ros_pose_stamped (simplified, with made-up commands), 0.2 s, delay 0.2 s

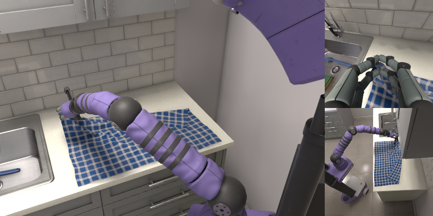R 727 -452 1051, 60 -53 -60, -67 -74 -3, 0, tips 18 -4 147, 18 6 148, -18 9 147, -18 -5 148. Camera 168 629 1860, 10 -82 -57, -99 -12 0
pose: {position: {x: 0.7267, y: -0.4521, z: 1.0508}, orientation: {x: 0.832, y: -0.330, z: 0.421, w: 0.150}}
gripper: {position: 0.0000}
thumb: {thumb_x: 0.0184, thumb_y: -0.0037, thumb_z: 0.1472}
index: {index_x: 0.0184, index_y: 0.0064, index_z: 0.1480}
middle: {middle_x: -0.0184, middle_y: 0.0093, middle_z: 0.1470}
ring: {ring_x: -0.0184, ring_y: -0.0050, ring_z: 0.1477}

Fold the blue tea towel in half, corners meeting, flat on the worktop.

pose: {position: {x: 0.6868, y: -0.3790, z: 1.0807}, orientation: {x: 0.832, y: -0.331, z: 0.418, w: 0.151}}
gripper: {position: 0.0002}
thumb: {thumb_x: 0.0184, thumb_y: 0.0115, thumb_z: 0.1392}
index: {index_x: 0.0184, index_y: -0.0176, index_z: 0.1353}
middle: {middle_x: -0.0184, middle_y: -0.0128, middle_z: 0.1363}
ring: {ring_x: -0.0184, ring_y: 0.0183, ring_z: 0.1351}
